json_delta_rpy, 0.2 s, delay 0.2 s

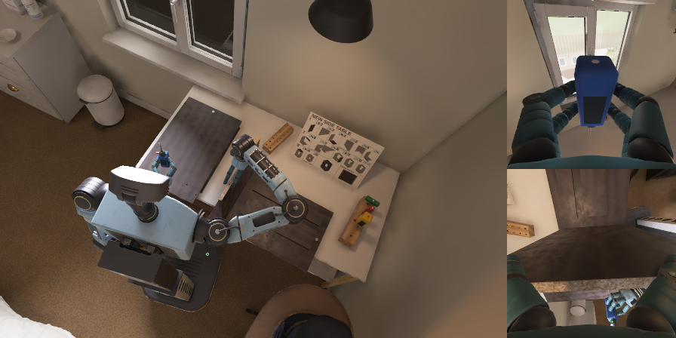R 401 -227 1127, 1 0 -100, -96 28 -1, 112, tips 19 -95 112, 19 96 112, -19 94 113, -19 -94 113. L 408 156 952, 93 25 26, -26 97 -2, 34, tips 18 27 131, 19 -23 129, -19 -24 129, -19 27 132. Base. Camera -173 -333 2448, 41 4 -91, 27 -96 8

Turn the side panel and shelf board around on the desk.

{"right": {"position": {"x": 13.0, "y": -3.3, "z": -1.0}, "rotation": {"roll": 0.0, "pitch": 0.1, "yaw": -5.1}, "index": {"index_x": 0.0, "index_y": -1.0, "index_z": 0.1}}, "left": {"grip": 0.17}}
